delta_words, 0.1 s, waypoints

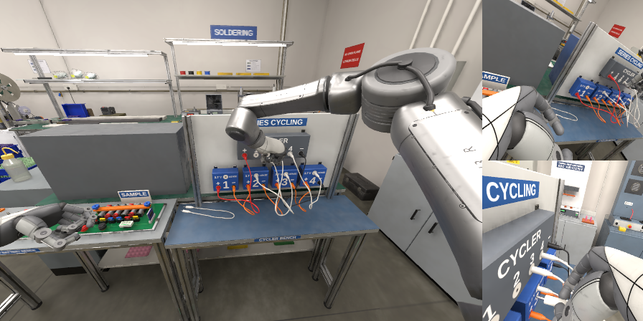R 120 283 569, 7 90 43, 100 -8 2, 0, tips 18 40 122, 19 62 124, 7 49 68, -11 46 60. L -367 318 266, 88 47 -4, 0 -9 -100, 11, tips 17 -31 122, 18 -70 123, 7 -47 80, -11 -43 71. Base. Camera 1340, 0 44 90, 100 0 0

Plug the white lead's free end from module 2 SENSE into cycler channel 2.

R left 1 down 3 away 20 tipaway 1t501509497i502491495m500499501r500500501 L near 1 tipleft 1 close 1t500500500i500500500m500500500r500500499 B500500500
